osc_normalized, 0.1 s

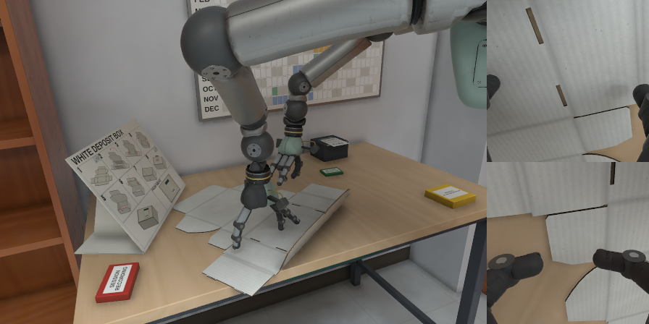R 590 -165 54, 0 20 -98, -2 98 20, 40, tips 0 -30 129, 23 102 129, 0 28 131, -23 102 129. L 495 138 40, 1 2 -100, 32 95 2, 121, tips 0 70 145, 23 -103 129, 0 -69 146, -23 -103 129. Base. Camera 46 733 511, 59 -72 -35, -79 -62 -6

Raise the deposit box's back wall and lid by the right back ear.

[0.000, 0.000, 0.000, 0.000, 0.000, 0.000, 0.37, 0.000, 0.000, 0.000, 0.000, 0.000, 0.000, 0.000, 0.000, 0.000, 0.000, 0.000, 0.000, -0.001, 0.002, -0.035, 0.001, -0.003, 0.009, -0.91, 0.000, 0.000, 0.000, 0.000, 0.000, 0.000, 0.000, 0.000, 0.000, 0.000, 0.000, 0.000, 0.000, 0.000, 0.000]
